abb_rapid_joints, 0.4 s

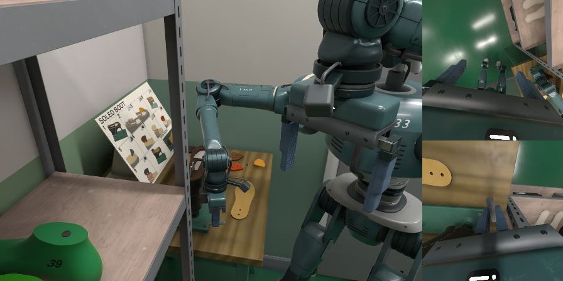R joints 90 64 -110 119 -100 72 92, 378 -275 83, 1 0 -100, 59 81 0, 14. L joints 138 3 -135 40 -31 105 -154, 531 115 498, 0 0 -100, 0 -100 0, 110. Torso joints 395. Base. Camera 867 277 730, -58 -68 -45, -75 66 -1
T_ROB_R: MoveAbsJ [90.5,64.3,-110.4,119.0,-100.2,72.4,92.2], vmax, fine, tool0;
T_ROB_R: g_MoveTo 13.5;
T_ROB_L: MoveAbsJ [137.5,2.7,-135.1,40.3,-31.4,105.4,-154.1], vmax, fine, tool0;
T_ROB_L: g_MoveTo 110.0;
Set_torso [394.7];
Set_base [0.0,0.0,0.0];

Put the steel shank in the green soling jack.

T_ROB_R: MoveAbsJ [101.8,77.1,-102.7,128.8,-88.7,87.7,60.9], vmax, fine, tool0;
T_ROB_R: g_MoveTo 0.0;
Set_base [0.1,0.1,0.0];
